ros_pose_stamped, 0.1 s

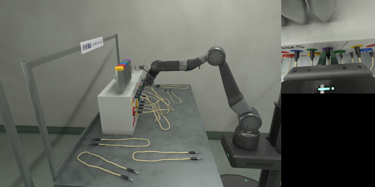R 744 -190 213, 62 0 -79, 0 -100 1, 13. Base. Camera 547 1106 686, 14 -92 -36, -99 -13 -5
pose: {position: {x: 0.7443, y: -0.1903, z: 0.2129}, orientation: {x: 0.945, y: 0.002, z: 0.326, w: 0.003}}
gripper: {position: 0.0132}
base: {forward: 0.0000, left: 0.0000, turn_left: 0.000}

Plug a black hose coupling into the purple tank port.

pose: {position: {x: 0.7417, y: -0.1910, z: 0.2128}, orientation: {x: 0.947, y: 0.002, z: 0.321, w: 0.003}}
gripper: {position: 0.0302}
base: {forward: -0.0002, left: 0.0000, turn_left: 0.000}
